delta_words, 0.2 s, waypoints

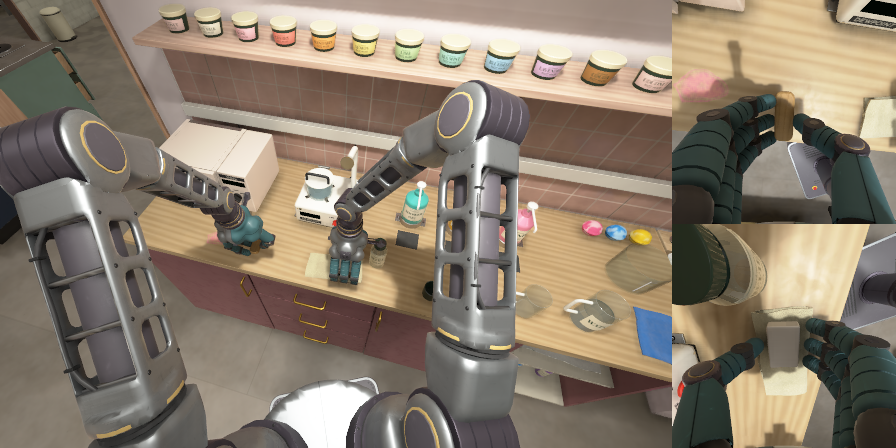R 44 1014 567, 0 100 0, -18 0 -98, 70, tips 0 -50 232, 37 48 235, 0 48 235, -37 48 234. L -307 965 632, 6 97 23, 99 -3 -14, 28, tips 0 29 232, 37 -25 235, 0 -27 235, -37 -25 234. Camera 1057, 0 80 60, 100 0 0

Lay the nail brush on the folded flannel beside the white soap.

R up 10 tipaway 0 open 1t500499500i500500500m500500500r500501500 L up 1 tipright 1 close 14t500485494i500508498m500508498r500507498
